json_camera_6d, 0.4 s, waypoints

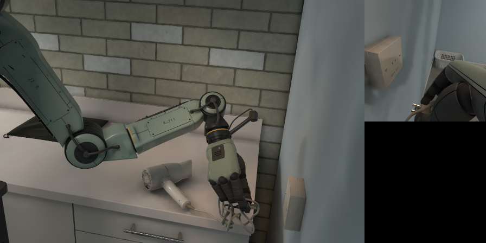R 158 201 911, 43 88 19, -30 34 -89, 7, tips 20 39 148, 21 74 149, 8 54 76, -14 51 68. Camera 671, 4 -93 -37
{"arm": {"position": [0.158, 0.201, 0.911], "rotation": [0.851, -0.327, -0.411, -0.302, 0.336, -0.892], "gripper": 0.007, "thumb": [0.020, 0.039, 0.148], "index": [0.021, 0.074, 0.149], "middle": [0.008, 0.054, 0.076], "ring": [-0.014, 0.051, 0.068]}}

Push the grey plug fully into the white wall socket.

{"arm": {"position": [0.176, 0.174, 0.854], "rotation": [0.865, -0.259, -0.430, -0.346, 0.313, -0.884], "gripper": 0.000, "thumb": [0.022, 0.063, 0.140], "index": [0.025, 0.052, 0.141], "middle": [0.008, 0.054, 0.077], "ring": [-0.014, 0.051, 0.068]}}
